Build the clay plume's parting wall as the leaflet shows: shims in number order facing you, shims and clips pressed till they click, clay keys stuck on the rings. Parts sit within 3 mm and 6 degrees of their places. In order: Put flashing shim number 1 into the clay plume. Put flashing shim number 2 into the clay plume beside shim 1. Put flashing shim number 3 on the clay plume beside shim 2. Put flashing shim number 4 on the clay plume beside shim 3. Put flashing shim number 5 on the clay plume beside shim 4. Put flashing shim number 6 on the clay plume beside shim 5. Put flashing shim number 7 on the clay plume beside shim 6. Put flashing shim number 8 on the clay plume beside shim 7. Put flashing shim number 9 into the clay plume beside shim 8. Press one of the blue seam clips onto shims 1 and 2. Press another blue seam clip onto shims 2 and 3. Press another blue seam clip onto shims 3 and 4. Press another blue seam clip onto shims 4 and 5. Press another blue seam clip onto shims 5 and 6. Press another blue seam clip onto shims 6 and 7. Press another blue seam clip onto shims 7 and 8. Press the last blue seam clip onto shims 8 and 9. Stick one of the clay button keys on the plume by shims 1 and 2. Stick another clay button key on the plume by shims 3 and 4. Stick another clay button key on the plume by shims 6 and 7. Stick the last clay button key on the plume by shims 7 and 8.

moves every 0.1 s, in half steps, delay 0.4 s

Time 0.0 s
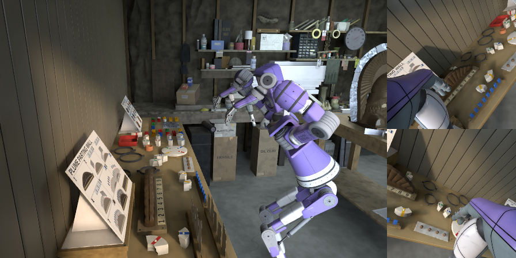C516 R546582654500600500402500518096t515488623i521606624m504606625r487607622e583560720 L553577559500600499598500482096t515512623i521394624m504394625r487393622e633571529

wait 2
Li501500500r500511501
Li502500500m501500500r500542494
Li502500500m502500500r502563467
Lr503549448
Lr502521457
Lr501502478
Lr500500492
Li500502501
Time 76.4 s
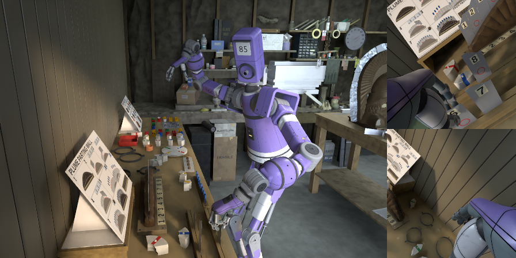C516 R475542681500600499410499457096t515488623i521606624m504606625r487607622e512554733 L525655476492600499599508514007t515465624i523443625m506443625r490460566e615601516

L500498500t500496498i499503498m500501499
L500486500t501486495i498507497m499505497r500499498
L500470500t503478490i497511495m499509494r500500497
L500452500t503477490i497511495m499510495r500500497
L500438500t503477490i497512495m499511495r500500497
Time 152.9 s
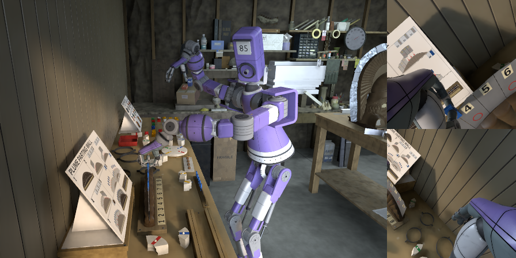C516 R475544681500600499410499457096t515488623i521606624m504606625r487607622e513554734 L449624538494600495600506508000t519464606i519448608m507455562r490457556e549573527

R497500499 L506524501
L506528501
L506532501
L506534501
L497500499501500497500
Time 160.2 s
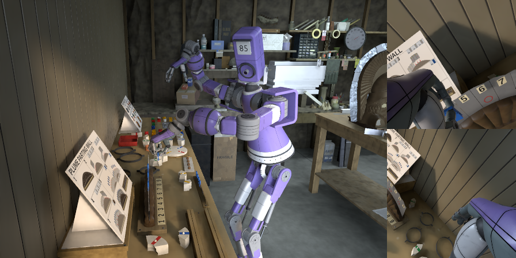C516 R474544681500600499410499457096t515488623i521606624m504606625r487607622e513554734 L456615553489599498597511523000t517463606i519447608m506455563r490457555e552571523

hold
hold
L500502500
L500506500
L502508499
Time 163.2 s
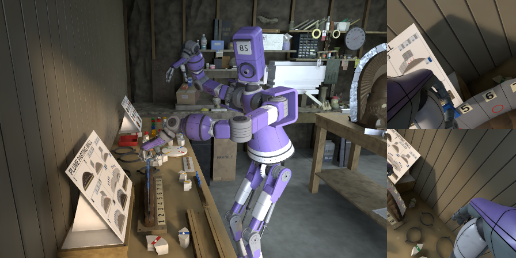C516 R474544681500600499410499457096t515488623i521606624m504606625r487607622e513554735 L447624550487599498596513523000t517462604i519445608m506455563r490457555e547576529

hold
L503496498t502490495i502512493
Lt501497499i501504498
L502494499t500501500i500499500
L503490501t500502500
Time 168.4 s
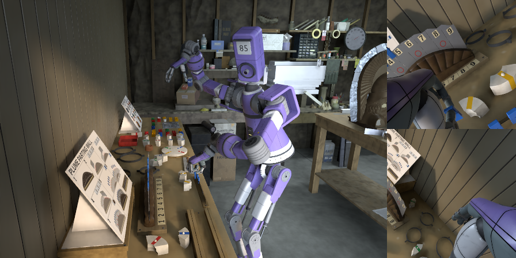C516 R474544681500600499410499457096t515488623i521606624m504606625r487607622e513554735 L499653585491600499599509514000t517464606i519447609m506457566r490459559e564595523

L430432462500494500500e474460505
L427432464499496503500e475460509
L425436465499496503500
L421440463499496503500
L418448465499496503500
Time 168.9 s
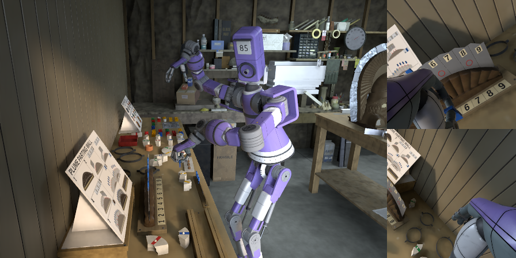C516 R474544681500600499410499457096t515488623i521606624m504606625r487607622e513554735 L480633575490599499598510519000t517464606i519447608m506456563r490457556e557582522

L422464472
L428476477e463482531
L444490484
L460500490
L481502496
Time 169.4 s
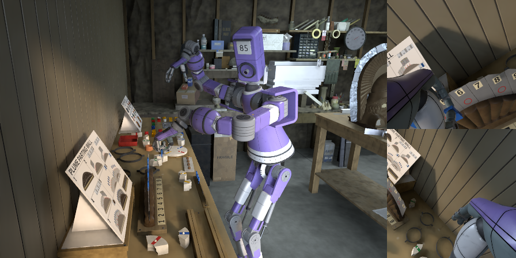C516 R474544681500600499410499457096t515488623i521606624m504606625r487607622e513554735 L459616566489599498597511523000t517464606i519447608m506456563r490457556e549573527

L494502499
hold
hold
L500504500
L501506497503500501500
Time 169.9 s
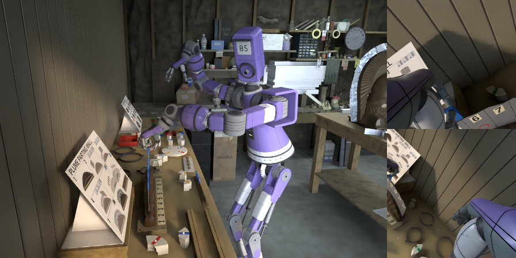C516 R474544681500600499410499457096t515488623i521606624m504606625r487607622e513554734 L445613562489599498597511523000t517464606i519447608m506456563r490457556e542570533

L501508497
L502510499503500501500
L500512500
L500510500
L500510500
L500510500
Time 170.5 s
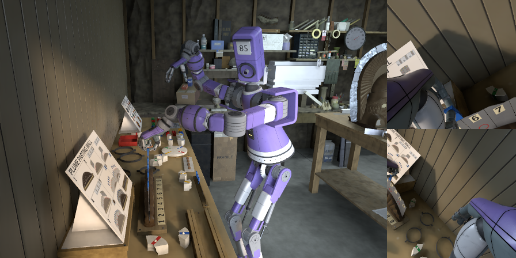C516 R474544681500600499410499457096t515488623i521606624m504606625r487607622e513554734 L445614562488599499597512523000t517464606i519447608m506456563r490457556e542571533

L500510500
L500510500
L500510500
L500510500
L501510502
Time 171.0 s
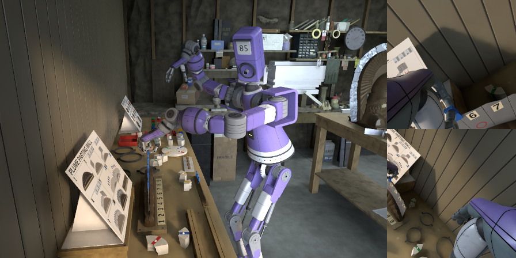C516 R474544681500600499410499457096t515488623i521606624m504606625r487607622e513554734 L445617562488599500597512523000t517464606i519447608m506456563r490457556e542573533

L501512502
L503512501
L503512501
L504516500
L504520500
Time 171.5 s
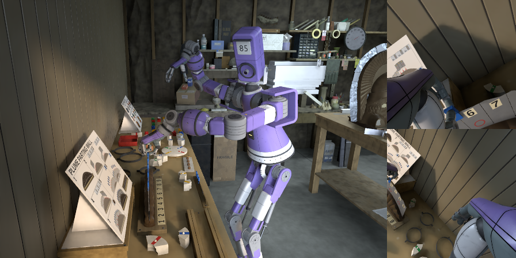C516 R474544681500600499410499457096t515488623i521606624m504606625r487607622e513554734 L445620562488599500596512523000t517464606i519447608m506456563r490457556e543574533

L504526500t503486493m500499499
L506528501
L507532500
L507534500
L507534500
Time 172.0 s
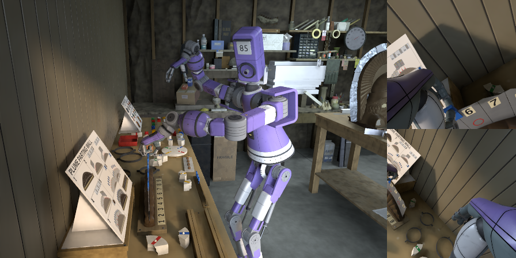C516 R474544681500600499410499457096t515488623i521606624m504606625r487607622e513554735 L445621562487599500596513523000t517463605i519446607m506456563r490457556e543575533

R499500498 L499498498500500500500
L499496498501500497500
hold
Lt502487492i503516489
hold
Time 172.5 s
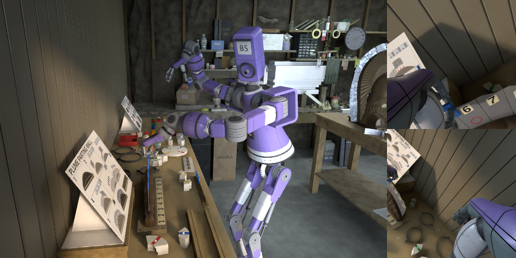C516 R475544681500600499410499457096t515488623i521606624m504606625r487607622e513554735 L446623562487599500596513523000t517462603i519445608m506455562r490457556e543577533

hold
L502498499t502492496i502510494
L502496499t500498499i500502499
Lt500501500i500499500
L501492502t499502500i498498500
L504474502t499503500i499498499
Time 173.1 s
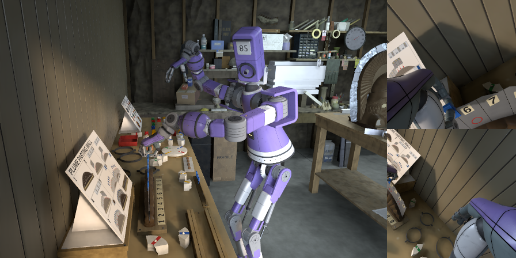C516 R474544681500600499410499457096t515488623i521606624m504606625r487607622e513554734 L446622562488599500596512523000t517462605i519446609m506455562r490457556e543576533

L512460507t500503500i500498499
L537470524t500507501i499491499m500501503r500501503
L565490541499502498500t500507502i499491499m500502507r500502506e523492476
L578516550t501504501i499494499m500502507r500503507
L578536550501504497500i500499499m500501507r500501505
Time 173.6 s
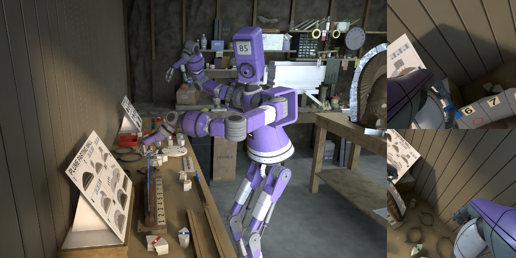C516 R474544681500600499410499457096t515488623i521606624m504606625r487607622e513554734 L446620562488599500596512523000t517464605i518443609m506455562r490457556e543575533

L578550550500504496500i500501500m500500505r500500504
L576552548500504496500e518526491
L574554548500504496500e516526495
L576556548498504497500e513532499
L576554548499504498500r500500501e511536502
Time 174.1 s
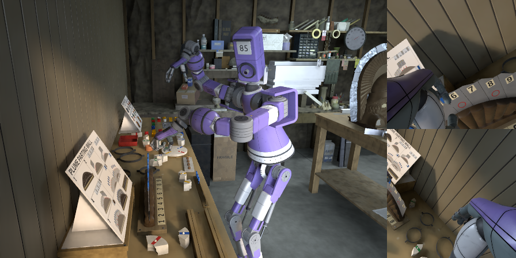C516 R474544681500600499410499457096t515488623i521606624m504606625r487607622e513554735 L462619572488599500597512522010t517471606i518434608m506457571r490460563e549576527

L574556548501504497500m500500501e509540506
L573560546500504496500e508542509
L569564544498504497500e507544515
L563570538499504498500e510550515
L555574533e513552516
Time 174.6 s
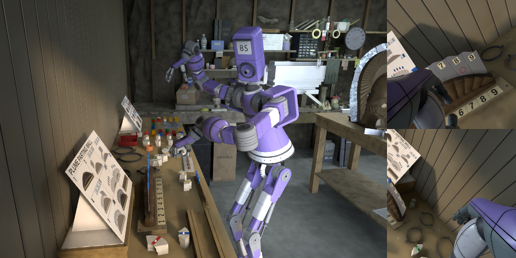C516 R474544681500600499410499457096t515488623i521606624m504606625r487607622e513554735 L484633585490599499598510518010t518471606i518435608m506457574r490460566e553584526

L545572526e514548517
L533566517e514540515
L520552509e514528510
L512540504e510520508
L504520502
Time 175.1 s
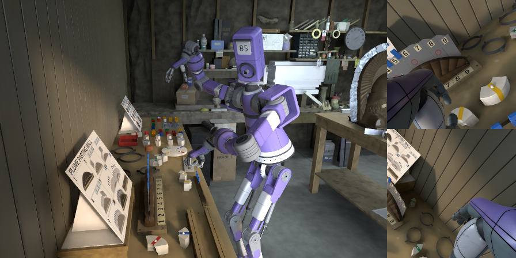C516 R474544681500600499410499457096t515488623i521606624m504606625r487607622e513554734 L502652596492600498599509515010t518471606i518435608m506457574r490460566e556598529

hold
hold
hold
L500508500t500495500i501505500
L500518500
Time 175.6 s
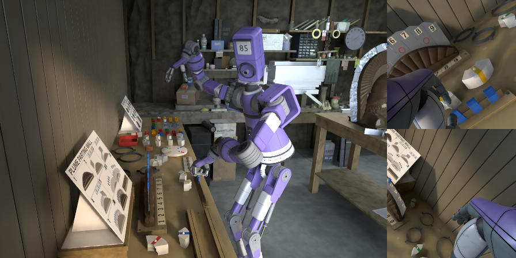C516 R474544681500600499410499457096t515488623i521606624m504606625r487607622e513554735 L507665599492600498599508515010t518471606i518435608m506457574r490460566e559605532

L500520500501502502500i501505500
L498518501i500505500
Li500505500
Lt500499500i500505500
L500500500t500497500i501505500
Lt500497500i501505499
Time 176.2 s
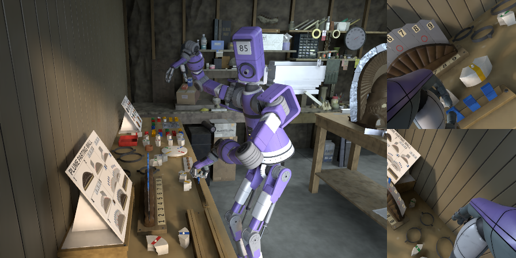C516 R474544681500600499410499457096t515488623i521606624m504606625r487607622e513554735 L507667599491600499599509514003t518466606i519440608m506457574r490460566e560606533

Lt500496500i500501499
Lt501496497i501505496m500500499r500500499
Lt501491494i502511493m500500497r500500497
L500498500t502487491i503515490
L500486500m500500497r500500497
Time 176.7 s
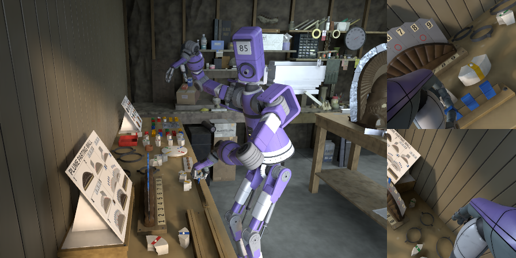C516 R474544681500600499410499457096t515488623i521606624m504606625r487607622e513554735 L507669599491600499599509514000t518464607i519446609m507457574r490460566e560607533

L497470499t501485491i503515490m500500497r500500497
L488456493m500500497e487474492
L475448487m500500497r500499497e482464488
L456440481e481458486
L442434473502498499500m500500497r500499497e481454486
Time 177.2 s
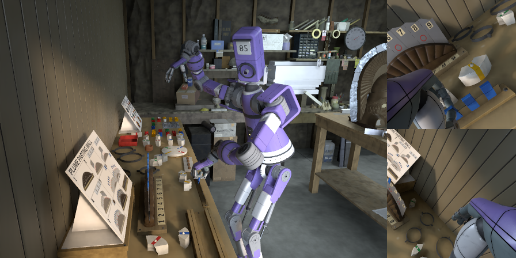C516 R474544681500600499410499457096t515488623i521606624m504606625r487607622e513554735 L507668599491600499599509514000t518463606i519447608m507457571r490459563e560606532

L437432469e481450489
L433430470500496500500t502485491m500500497r500499497e478450493
L429428467499494503500e478452495
L429432467499494503500e480456499
L429430467499494503500m500499499r500499500e479456501
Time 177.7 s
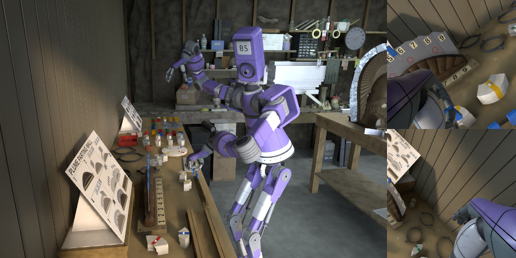C516 R474544681500600499410499457096t515488623i521606624m504606625r487607622e513554735 L498653595491600499599509515000t517463606i519447608m507457567r490458559e556597529

L428428466e479456504
L429436467499496503500e478462507
L424438468499494503500e474462515
L419440467
L418450470501496502500
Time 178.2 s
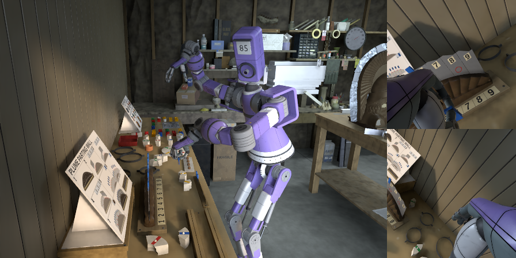C516 R474544681500600499410499457096t515488623i521606624m504606625r487607622e513554735 L478633586490599499598510519000t517463606i519447608m507456564r490457556e550583528

L423464473
L432478480
L443492485
L461500492498500501500
L481502496
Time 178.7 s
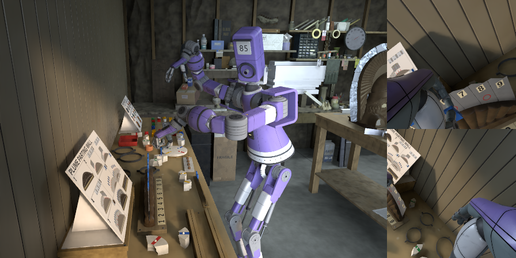C516 R474544681500600499410499457096t515488623i521606624m504606625r487607622e513554735 L457617577489599498597511523000t517463606i519447608m507456563r490457556e543574533

L494502499
L499502498499500503500
hold
hold
hold
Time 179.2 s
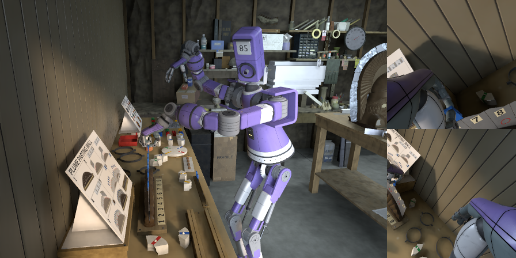C516 R474544681500600499410499457096t515488623i521606624m504606625r487607622e513554735 L444614574489599498597511523000t517463606i519447608m507456563r490457556e537572540

L500504500e500494500
L500508500500498500500
L500508500
L501512502
L500510500
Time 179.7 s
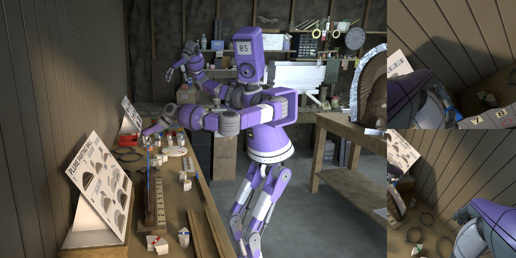C516 R474544681500600499410499457096t515488623i521606624m504606625r487607622e513554735 L443614574488599498597512523000t517463606i519447608m507456563r490457556e537573540

L500510500
L500510500
L500510500
L500512500
L500512500
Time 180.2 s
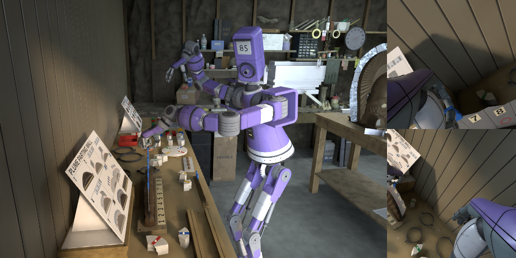C516 R474544681500600499410499457096t515488623i521606624m504606625r487607622e513554735 L443617574488599498596512524000t517463606i519447608m507456563r490457556e537573540

L500510500
L500508500
L500510500
L503510501
L503512501
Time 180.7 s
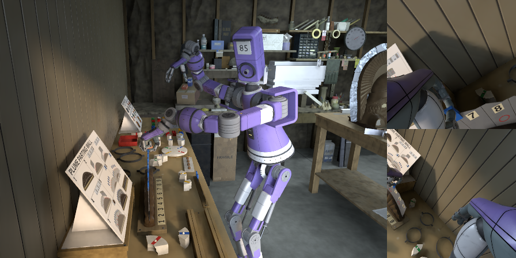C516 R474544681500600499410499457096t515488623i521606624m504606625r487607622e513554735 L443620574488599498596512524000t517463606i519447608m507456563r490457556e537575540

L503516501499500498500
L504520500t503486492m500499499
L504524500
L506528501
L507530500
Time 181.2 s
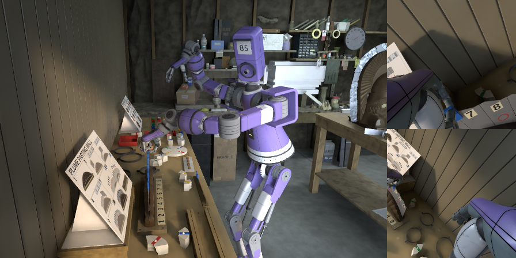C516 R474544681500600499410499457096t515488623i521606624m504606625r487607622e513554735 L444621574488599498596513524000t517463606i519446608m507456563r490457556e537576540

L507532500
L507534500
L499500498500500500500
L499496498499500498500
hold
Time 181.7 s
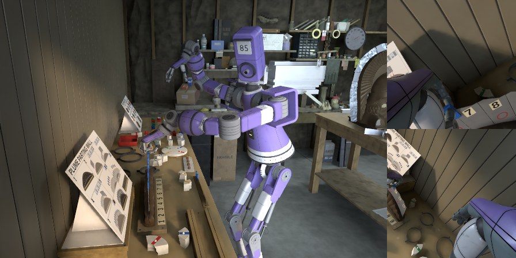C516 R474544681500600499410499457096t515488623i521606624m504606625r487607622e513554735 L444623574487599498596513524000t517462604i519445608m507455562r490457556e538577540

R500500500
hold
hold
L502498499t501490495i502513492
L502496499t501496498i501505497
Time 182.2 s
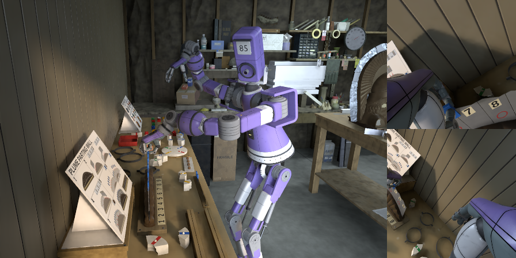C516 R474544681500600499410499457096t515488623i521606624m504606625r487607622e513554735 L444623574488599497596512524000t517462605i519446609m507455562r490457556e537577540

L500494500t500501500i500499500
L500490500502500499500t500502500i499498500
L504474502t500502500i500498500
L510458505t500503501i500498500
L534464519t500506501i499493499m500501502r500501501
L558478534499502498500t499508501i498490498m500501506r500501505e516488477
L572510541t500505500i499493498r500501505e519502478
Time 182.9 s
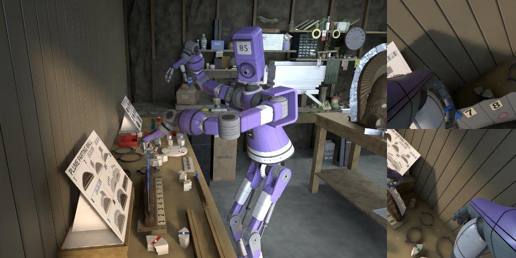C516 R474544681500600499410499457096t515488623i521606624m504606625r487607622e513554735 L444621574489599498596512524000t518464605i519444610m507455562r490457556e537576540

L576538544501504497500i499498499m500500506r500501505e519520481
L577556545m500500506r500501505e519532485
L573558543501504497500i500501500r500501504e515534490
L574560545501506497500m500500503r500501503e516536495
L574564545500506496500t500500501e513540499
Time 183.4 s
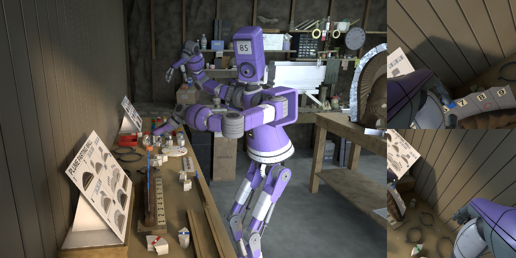C516 R474544681500600499410499457096t515488623i521606624m504606625r487607622e514554735 L455616580488599497596512523011t517471606i518434608m507456567r490458560e541574536

L571560540501504497500e511538502
L572564541501504497500e510542505
L572562541501504497500e511544510
L569564541501504497500e511546514
L567568537501504497500e513548516
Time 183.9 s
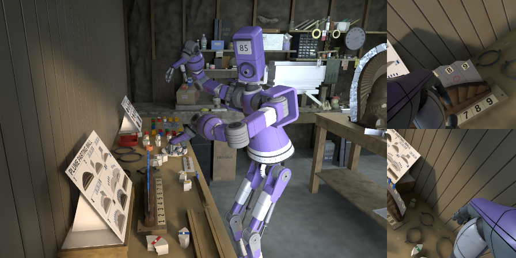C516 R474544681500600499410499457096t515488623i521606624m504606625r487607622e513554735 L478633593490599498598510518011t518471606i517435608m507456574r490460566e545583533

L563568535e514550517
L553566530e514548517
L539560520e513538516
L526550511
L516536506
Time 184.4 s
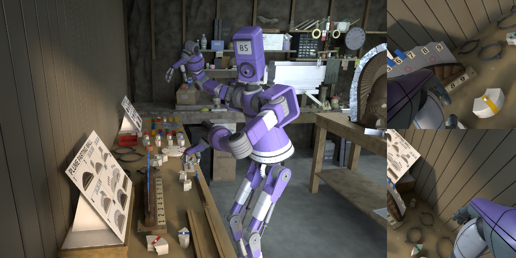C516 R474544681500600499410499457096t515488623i521606624m504606625r487607622e513554735 L497651604492600499598508515011t518472607i517435608m507456574r490460566e549596536

L508518502
L503506501
hold
hold
L500510500t500497500i500503500
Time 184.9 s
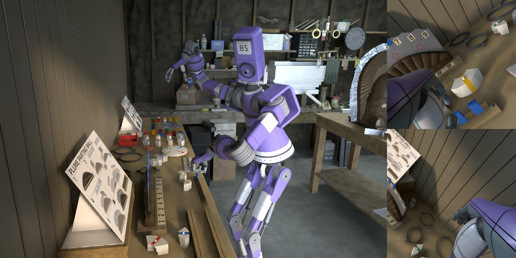C516 R474544681500600499410499457096t515488623i521606624m504606625r487607622e513554735 L506664608492600499599508515011t518472607i517435608m507456574r490460566e552605539

L498518501498502501500t500495500i501505500
L498520501i501505500
L498518501501502502500i501505500
L500512500t500498500i500505500
Li500505500
Lt500497500i500505500
